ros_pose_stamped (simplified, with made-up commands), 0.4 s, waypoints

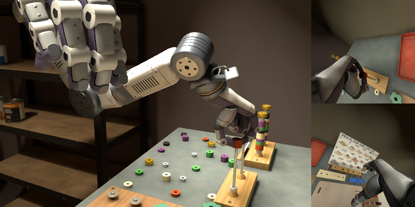R 633 53 355, 0 0 -100, 100 0 0, 96, tips 15 -12 123, 21 106 124, 4 106 125, -13 107 122, -28 104 102. L 564 458 137, 0 0 -100, -36 -93 0, 9, tips 18 -30 106, 18 -62 108, 6 -45 63, -10 -42 56, -22 -42 51. Camera 870 -72 387, -70 67 -25, 69 72 0
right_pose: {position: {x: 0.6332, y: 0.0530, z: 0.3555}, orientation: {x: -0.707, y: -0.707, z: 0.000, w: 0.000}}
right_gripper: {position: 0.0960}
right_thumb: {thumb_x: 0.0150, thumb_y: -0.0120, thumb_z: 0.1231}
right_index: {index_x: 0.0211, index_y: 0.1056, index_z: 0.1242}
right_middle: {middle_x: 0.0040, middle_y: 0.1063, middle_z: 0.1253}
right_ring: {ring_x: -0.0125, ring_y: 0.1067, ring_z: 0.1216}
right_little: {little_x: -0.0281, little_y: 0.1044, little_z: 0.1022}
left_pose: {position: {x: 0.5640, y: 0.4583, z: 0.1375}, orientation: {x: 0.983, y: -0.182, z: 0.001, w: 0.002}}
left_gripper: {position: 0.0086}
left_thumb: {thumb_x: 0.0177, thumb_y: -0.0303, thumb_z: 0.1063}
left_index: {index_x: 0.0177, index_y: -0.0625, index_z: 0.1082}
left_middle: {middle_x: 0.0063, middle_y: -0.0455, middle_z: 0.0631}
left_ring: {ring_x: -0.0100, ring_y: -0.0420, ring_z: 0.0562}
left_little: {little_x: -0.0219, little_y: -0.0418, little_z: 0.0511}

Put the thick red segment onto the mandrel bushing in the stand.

right_pose: {position: {x: 0.6333, y: 0.0532, z: 0.3556}, orientation: {x: -0.707, y: -0.707, z: 0.000, w: 0.000}}
left_pose: {position: {x: 0.5664, y: 0.4573, z: 0.0919}, orientation: {x: 0.975, y: -0.181, z: 0.126, w: 0.022}}
left_gripper: {position: 0.0000}
left_thumb: {thumb_x: 0.0180, thumb_y: -0.0335, thumb_z: 0.1043}
left_index: {index_x: 0.0188, index_y: -0.0562, index_z: 0.1056}
left_middle: {middle_x: 0.0064, middle_y: -0.0447, middle_z: 0.0636}
left_ring: {ring_x: -0.0105, ring_y: -0.0416, ring_z: 0.0568}
left_little: {little_x: -0.0215, little_y: -0.0419, little_z: 0.0509}
